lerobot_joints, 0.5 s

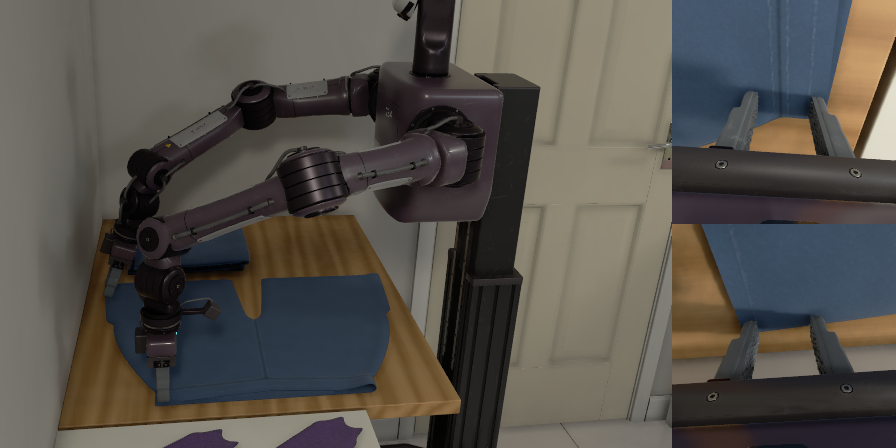R joints 83 16 -113 50 -51 -2 129, 692 -158 18, 34 0 -94, 0 100 0, 44. L joints 91 30 -123 68 -60 12 131, 575 246 16, 0 0 -100, 0 100 0, 44. Torso joints 738. Base. Camera 551 1460 813, -20 -91 -37, -98 20 6
{"right_j1.pos": 83.4, "right_j2.pos": 15.8, "right_j3.pos": -113.1, "right_j4.pos": 50.1, "right_j5.pos": -50.8, "right_j6.pos": -1.9, "right_j7.pos": 129.2, "right_grip.pos": 40, "left_j1.pos": 91.4, "left_j2.pos": 29.7, "left_j3.pos": -122.8, "left_j4.pos": 67.9, "left_j5.pos": -59.9, "left_j6.pos": 12.5, "left_j7.pos": 131.1, "left_grip.pos": 40, "t1.pos": 738.2, "forward.pos": 0.0, "left.pos": 0.0, "turn_left.pos": 0.0}

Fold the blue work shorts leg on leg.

{"right_j1.pos": 82.3, "right_j2.pos": 14.3, "right_j3.pos": -113.4, "right_j4.pos": 47.1, "right_j5.pos": -50.2, "right_j6.pos": -1.0, "right_j7.pos": 128.3, "right_grip.pos": 40, "left_j1.pos": 90.8, "left_j2.pos": 29.2, "left_j3.pos": -122.9, "left_j4.pos": 66.8, "left_j5.pos": -59.7, "left_j6.pos": 12.7, "left_j7.pos": 130.8, "left_grip.pos": 40, "t1.pos": 738.0, "forward.pos": 0.0, "left.pos": 0.0, "turn_left.pos": 0.0}
